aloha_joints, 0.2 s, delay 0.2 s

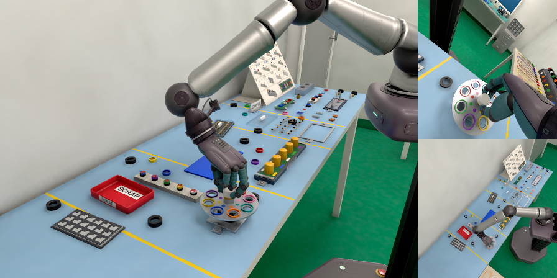R joints -21 70 10 55 16 83 -140, 504 294 89, 0 0 -100, -95 32 0, 21, tips 14 28 124, 24 65 126, 6 63 125, -10 40 64, -21 39 58. Torso joints 759. Base. Camera 420 962 517, 18 -90 -41, -98 -19 0
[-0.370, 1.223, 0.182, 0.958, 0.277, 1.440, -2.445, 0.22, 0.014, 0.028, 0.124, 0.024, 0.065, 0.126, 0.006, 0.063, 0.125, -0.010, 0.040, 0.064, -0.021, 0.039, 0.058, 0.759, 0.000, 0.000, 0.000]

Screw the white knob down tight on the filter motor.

[-0.286, 1.097, 0.169, 1.237, 0.538, 1.079, -2.177, 0.06, 0.018, 0.053, 0.115, 0.022, 0.050, 0.121, 0.005, 0.053, 0.121, -0.010, 0.040, 0.059, -0.020, 0.040, 0.054, 0.760, 0.000, 0.000, 0.000]
